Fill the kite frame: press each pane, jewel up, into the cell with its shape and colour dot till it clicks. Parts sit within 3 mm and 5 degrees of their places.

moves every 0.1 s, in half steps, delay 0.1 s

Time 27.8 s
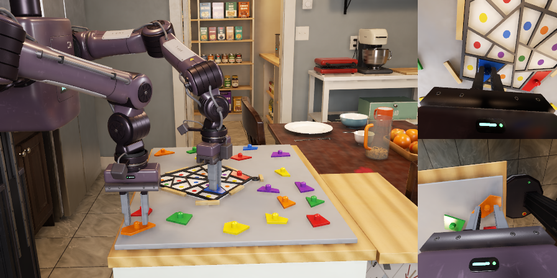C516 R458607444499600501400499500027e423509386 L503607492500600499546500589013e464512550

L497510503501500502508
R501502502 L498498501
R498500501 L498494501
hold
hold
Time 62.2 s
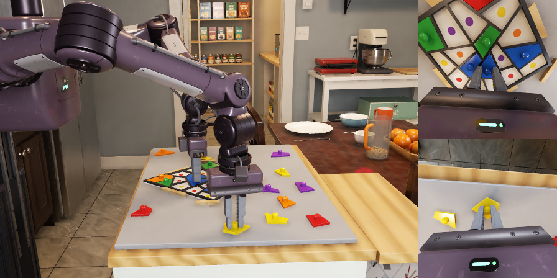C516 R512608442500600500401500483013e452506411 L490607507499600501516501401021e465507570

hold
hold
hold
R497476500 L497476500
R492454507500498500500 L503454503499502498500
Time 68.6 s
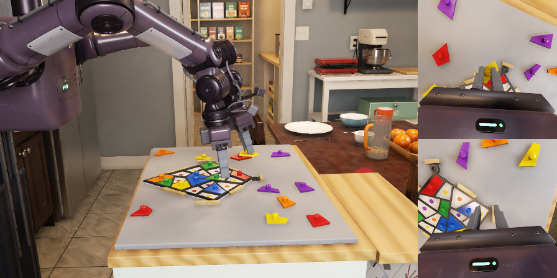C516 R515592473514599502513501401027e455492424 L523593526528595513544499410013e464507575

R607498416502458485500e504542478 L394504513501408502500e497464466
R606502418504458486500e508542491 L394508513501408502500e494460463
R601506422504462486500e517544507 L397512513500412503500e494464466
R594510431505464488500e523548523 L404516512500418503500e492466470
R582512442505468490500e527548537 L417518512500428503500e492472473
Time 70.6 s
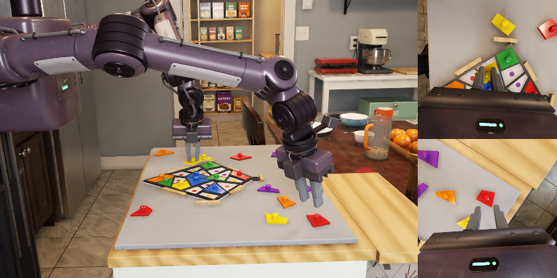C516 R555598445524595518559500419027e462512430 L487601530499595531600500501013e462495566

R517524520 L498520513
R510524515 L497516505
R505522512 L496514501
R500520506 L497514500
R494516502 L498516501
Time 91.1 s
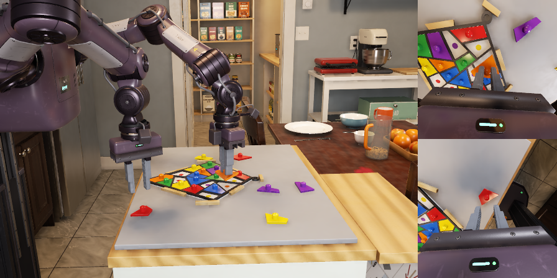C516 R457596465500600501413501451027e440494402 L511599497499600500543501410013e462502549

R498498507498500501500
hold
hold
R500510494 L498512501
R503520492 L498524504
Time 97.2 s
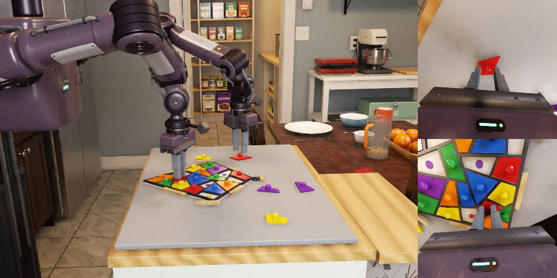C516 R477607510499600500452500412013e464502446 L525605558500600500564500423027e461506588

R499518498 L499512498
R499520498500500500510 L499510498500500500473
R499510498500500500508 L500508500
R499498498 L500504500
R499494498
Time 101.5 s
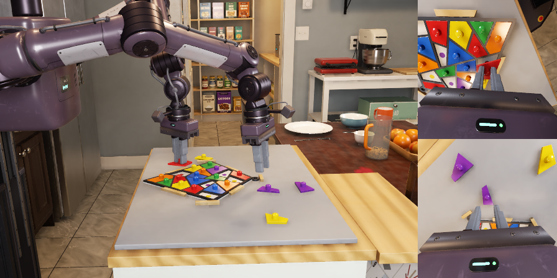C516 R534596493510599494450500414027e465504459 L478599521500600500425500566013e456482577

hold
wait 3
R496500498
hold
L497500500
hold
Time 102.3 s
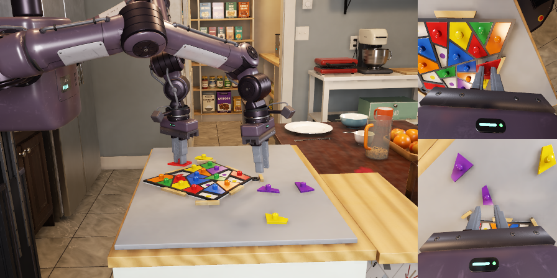C516 R534596493510599494450500414027e465504459 L478599522500600500424500565013e456482577

hold
R502508496 L497510500
R508518493 L496522498e514528498
R509526492 L499526498e517534501
R509526492e503540519 L500522500e513530502
R508526493 L497516500e510524499
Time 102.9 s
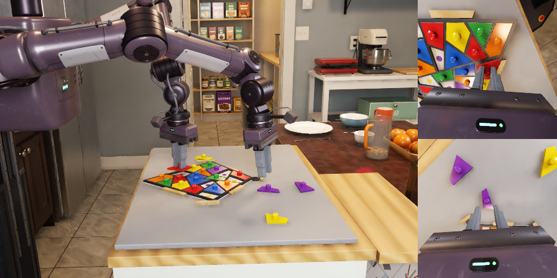C516 R536600492510599494450500414027e466510462 L478604521500600500424500565013e458488577

R503524495 L497514500e507514496
R500518497 L497514500e506512492
R496518498 L497518500e508516493
R496512498 L497516500e507518499
R496510498500500500473 L497520500500502500510e508526501
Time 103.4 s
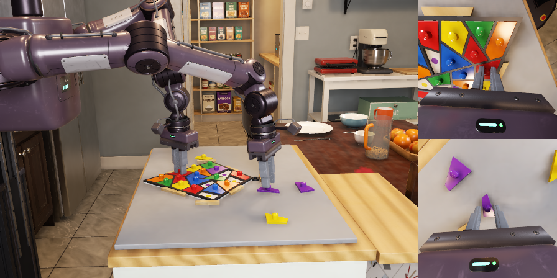C516 R538606491510599494450500414027e466514464 L478607521500600500424500565013e460490577

R499508498 L497510500500502500508
L497496500
L497494500
hold
R493496498 L496496498500500500500
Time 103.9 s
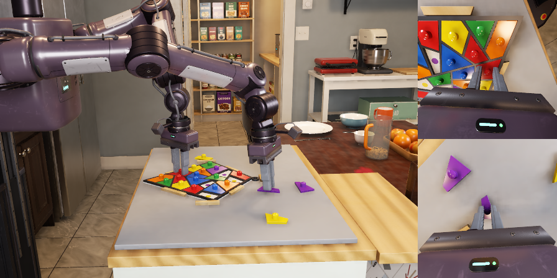C516 R538608491510599494450500414013e466515464 L478607521500600500425500566022e459491578

hold
L497498500
hold
hold
hold
hold
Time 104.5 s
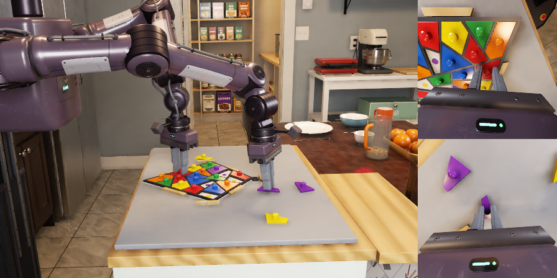C516 R538608491510599494450500414013e466515464 L478607521500600500425500566021e459491577

hold
R493498498
hold
hold
hold
R494476500 L497476500
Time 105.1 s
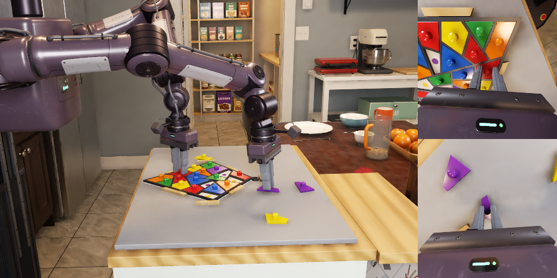C516 R538608491510599494450500414013e466515463 L478607521500600500425500566021e459491577

R492454499500496500500 L500454503500498500500
R470448502500480500500 L508446525498488501500
R446454508500460500500 L515452551497476503506
R430468514500442500500 L524464567494466502500
R421482519500432500500 L529478578494460502500e478516581
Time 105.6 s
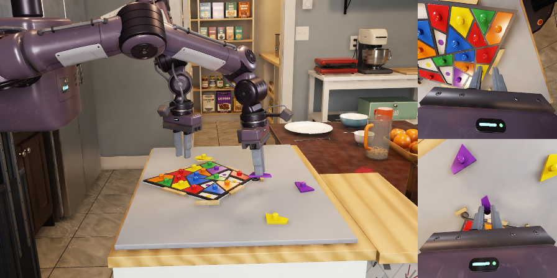C516 R528597493512599497476500403013e465502451 L482595531499600497415501553021e454485590

R415494521500428500500 L533488586493458504500e476528582
R411498523500426503500 L534494587493456504500e474538579
R411504520500426503500 L533500586494456502500e473542572
R417508517501430502500 L532504581494460502500e474536558
R424512513501438502500 L527508570496466501500e477538550
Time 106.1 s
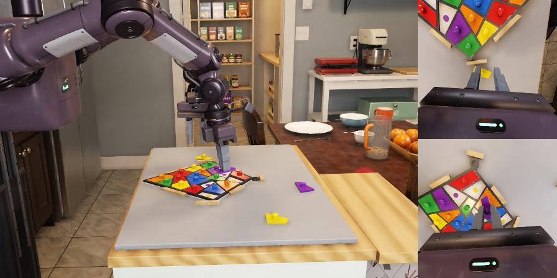C516 R505597499511599505544500410013e460493439 L491594554498599490401500514027e445494612

R440514510500450500500 L520512557497470500500e484536536
R467510505500472500500 L512508532499482498500
R487504501
hold
hold
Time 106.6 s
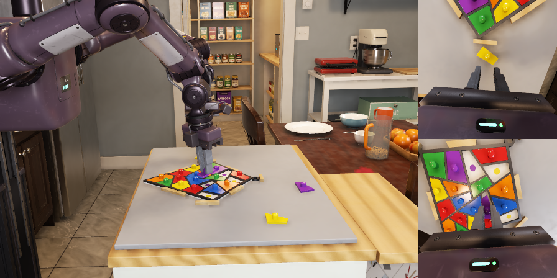C516 R497599501509599507564500423013e460492438 L495596562500599488400500500027e442499617

R497498497500500500500
R499498498
R500504500 L498504494
R500518503 L498514486
R500524503 L498522480
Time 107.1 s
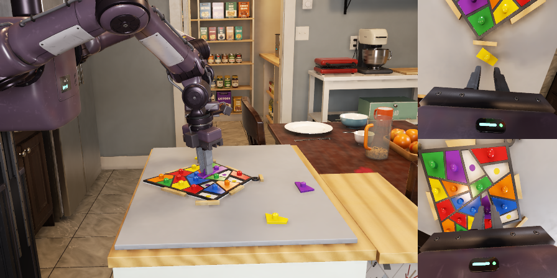C516 R497601501509599507564500423013e460493439 L494597561500599488400500501027e443500616

R501522502 L500526479
R500520500 L498526480
R497516500 L497524484
R497514500 L496522490
R499516498 L498518494
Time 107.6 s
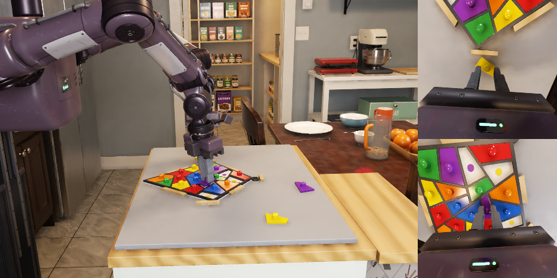C516 R497606502509599507564500423013e462496440 L495605557500599488400500501027e447503613

R497516497 L499516498
R497518497 L499512498
R497514497500500500510 L499508498500500500473
R496500498498500501508
R496494498 L500500500
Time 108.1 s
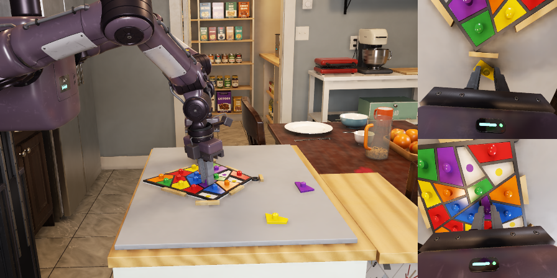C516 R498607502509599507564500423015e462497440 L495608557500599488400500500027e448504613

R496492498500500500500
hold
hold
hold
L499500498
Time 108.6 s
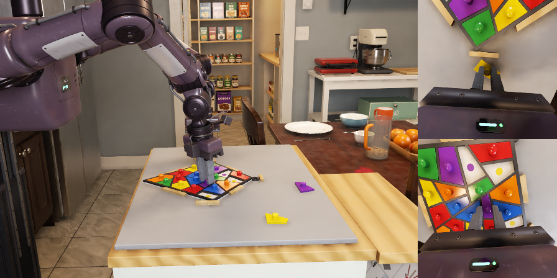C516 R497606502509599507564500423021e462496440 L495608557500599488400500500013e448504613

hold
hold
hold
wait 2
R502500499
hold
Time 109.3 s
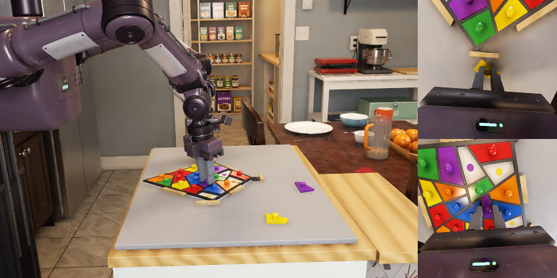C516 R498607502509599507564500423021e462497440 L495608557500599488400500500013e448504613

hold
hold
R497476497 L497476497
R500454494 L498454491
R516444473500498500500 L500446463500502500500
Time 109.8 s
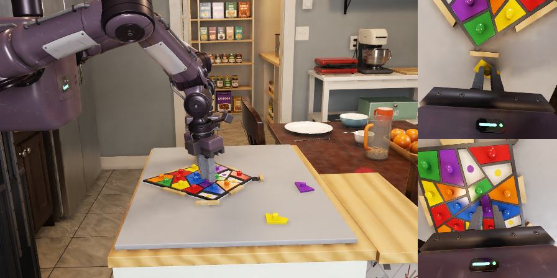C516 R498602501509599507564500423021e461494439 L495603556500599488400500501013e447502613

R530448447498494504506e483468478 L502450429
R545462424498494504500e486486472 L504462401501502502500
R554476413497494503500e494510466 L505476384500504500500
R559486406495492504500e499526466 L504488374500504500500
R562488403494490505500e504530478 L504492371500504500500
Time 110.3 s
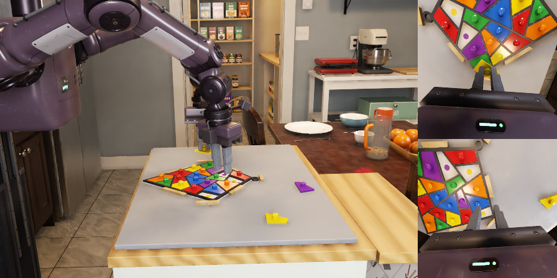C516 R511593481506600505569500427027e457492429 L496594529499599488400500503013e457499596

R560494402494490505500e506530489 L503498370
R559500403495492504500e510532499 L503502370499504498500
R556506406495492504500e513530512 L502508375
R554510413494492502500e518532524 L502512384499504498500
R547514427496492501500e522540531 L502518400
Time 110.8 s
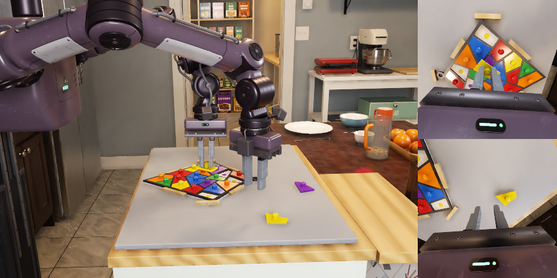C516 R528594455501600501575500433027e460500429 L497596494499599489400499507013e464502565

R536516441497494503500 L502518421499502498500
R518510469 L500512457
R503500495 L499502490
hold
R495496504499500498500
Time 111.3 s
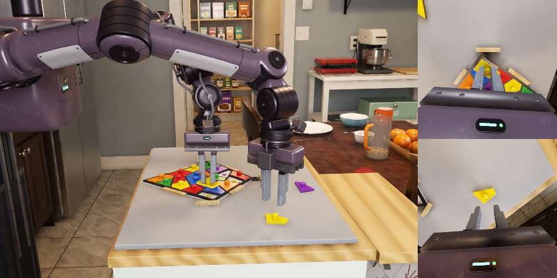C516 R533596446499600500576501435027e462504432 L498599483499599488400500508013e463505554

hold
hold
R496500501
L498500504
hold
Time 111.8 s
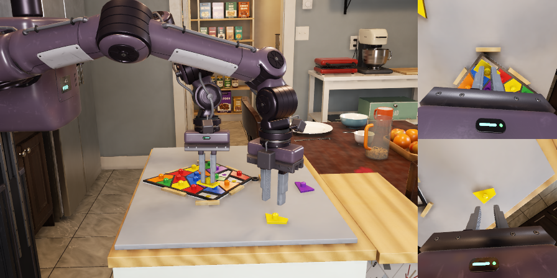C516 R534596446500600500576500435027e462504432 L498599483499599488400500508013e463506553

hold
hold
hold
R498508507 L497510500
R502520511 L497522497
R502526514 L497526497
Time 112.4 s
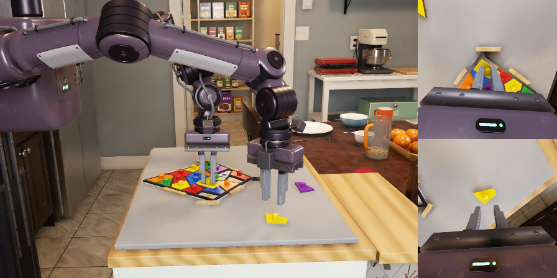C516 R534598447500600500576500435027e463506434 L498601483499599488400500508013e464507553

R503526513 L497522500
R502524511e510532523 L496516501
R499522508e509536522 L497512503
R497520505 L497514503
R494518502 L498516501
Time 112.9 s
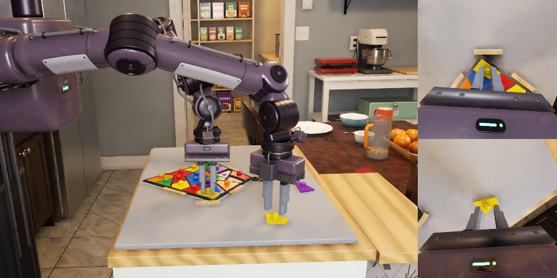C516 R536605450499600500576500435027e464512437 L498606482499599488400500508013e464510552

R496514501 L497518503
R498510501500500500473 L497520503500500500510
R498506501 L497510503500500500508
L497498503
R497500500 L497496503
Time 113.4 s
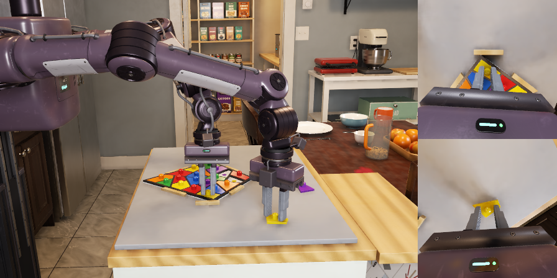C516 R535608450499600500576500435019e465514438 L498607482499599488400500508014e464510552

hold
L497494503500500500500
L497496503
hold
hold
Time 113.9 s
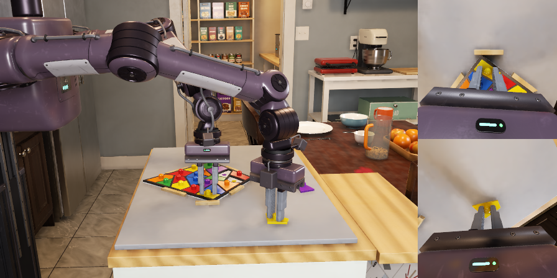C516 R536608450499600500576501435013e464514437 L498607482499599488400500508021e464510552

hold
hold
hold
R494496505 L495496504
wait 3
R493476501 L498476501
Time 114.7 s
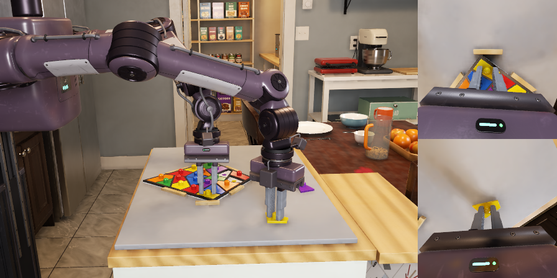C516 R535608450499600500576500435013e464513437 L498607482499599488400500508021e464510552

R493454504 L495454507
R489446521499502498500 L488442537
R480454541498506501500 L477442571503500500506
R477468555498508501500 L473448596
R475480562500508500500 L470458609503500500500
